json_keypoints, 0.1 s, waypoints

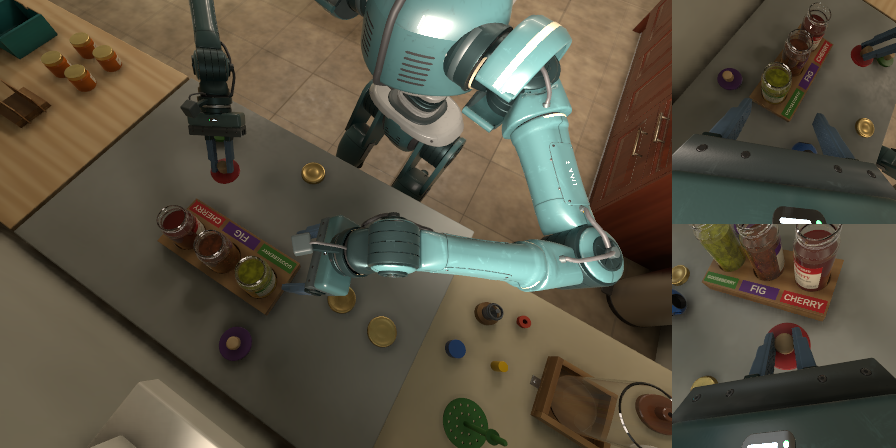R 501 -137 965, 47 47 -75, 72 -70 1, 24. L 529 179 1061, 37 -52 -76, -81 -58 0, 86. Base. Camera 594 319 1571, -29 -26 -92, -73 68 4
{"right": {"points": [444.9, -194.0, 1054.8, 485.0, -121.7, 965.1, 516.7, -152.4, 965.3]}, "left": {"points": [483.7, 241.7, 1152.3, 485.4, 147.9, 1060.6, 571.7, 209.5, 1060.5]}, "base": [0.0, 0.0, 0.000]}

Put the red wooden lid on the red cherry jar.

{"right": {"points": [512.5, -201.9, 1117.6, 557.0, -133.9, 1027.8, 580.1, -156.3, 1028.0]}, "left": {"points": [484.8, 242.5, 1151.9, 485.8, 148.6, 1060.2, 572.4, 209.8, 1059.9]}}
